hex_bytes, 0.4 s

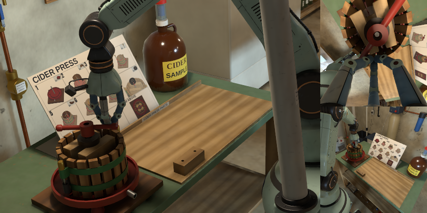R -188 645 1181, -1 100 0, 2 0 100, 3, tips 0 -9 146, 8 5 147, -8 6 147. Base. Camera 865, -4 46 89, 100 8 0

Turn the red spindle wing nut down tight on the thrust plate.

96E488812809800622F9C800800800800800800800800800800800800
